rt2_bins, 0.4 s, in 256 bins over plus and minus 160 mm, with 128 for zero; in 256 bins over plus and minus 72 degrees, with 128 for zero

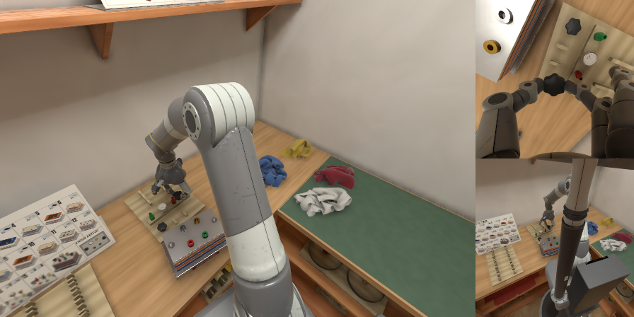R 605 10 1040, 2 0 -100, 85 53 2, 31, tips 0 -29 175, 30 97 176, 0 25 177, -30 101 174. Base. Head -35 41. Camera 10 108 1719, 62 -43 -66, -57 -82 0

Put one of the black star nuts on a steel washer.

0 80 158 174 128 128 191 228 128 128 128 128 128 128 128 128 128 128 128 128 128 128 128 128 128
